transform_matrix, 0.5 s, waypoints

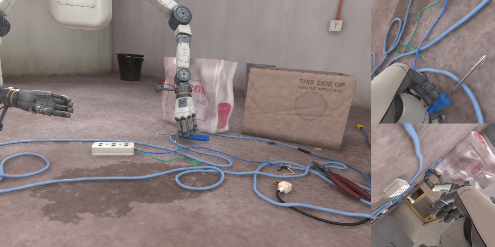R 391 -26 122, 74 67 3, -64 72 -28, 50, tips 15 14 124, 21 79 125, 4 79 125, -12 80 122, -27 82 109. L 321 400 26, -7 26 -96, -94 30 15, 17, tips 16 -31 124, 21 -65 125, 4 -60 125, -13 -58 121, -28 -60 109. Camera 1246 157 329, -93 25 -26, 24 97 7
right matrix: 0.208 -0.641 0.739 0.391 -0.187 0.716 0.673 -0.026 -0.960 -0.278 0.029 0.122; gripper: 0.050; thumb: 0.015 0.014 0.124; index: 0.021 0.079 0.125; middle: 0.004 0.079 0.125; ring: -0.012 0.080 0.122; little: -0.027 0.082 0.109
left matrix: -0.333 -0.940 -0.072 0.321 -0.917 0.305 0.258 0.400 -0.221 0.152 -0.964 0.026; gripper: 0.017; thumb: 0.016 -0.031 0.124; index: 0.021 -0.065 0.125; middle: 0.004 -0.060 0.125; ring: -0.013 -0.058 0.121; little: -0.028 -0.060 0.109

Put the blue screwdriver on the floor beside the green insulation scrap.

right matrix: 0.206 -0.640 0.740 0.391 -0.186 0.717 0.671 -0.026 -0.961 -0.276 0.029 0.122; thumb: 0.015 0.014 0.125
left matrix: -0.618 -0.786 -0.002 0.357 -0.756 0.594 0.277 0.410 -0.217 0.172 -0.961 0.026; gripper: 0.002; thumb: 0.015 -0.038 0.122; index: 0.021 -0.061 0.124; middle: 0.004 -0.057 0.124; ring: -0.013 -0.057 0.121
